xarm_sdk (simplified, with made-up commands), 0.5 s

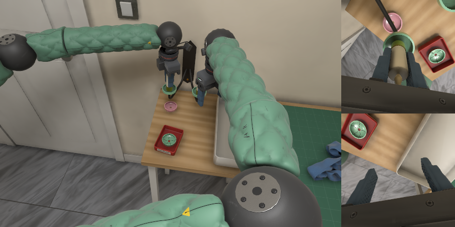R 775 -512 248, 0 0 -100, 80 -60 0, 74. L 863 -321 185, 0 0 -100, -73 -68 0, 24. Camera 164 -612 852, 61 25 -75, 38 -93 0
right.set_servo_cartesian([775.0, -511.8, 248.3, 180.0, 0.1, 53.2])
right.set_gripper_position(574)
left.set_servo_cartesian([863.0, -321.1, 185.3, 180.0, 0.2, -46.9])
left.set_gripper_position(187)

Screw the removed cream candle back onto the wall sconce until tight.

right.set_servo_cartesian([774.7, -511.2, 248.8, 180.0, 0.1, 53.2])
left.set_servo_cartesian([864.0, -321.4, 183.5, 180.0, 0.3, -16.4])
left.set_gripper_position(303)
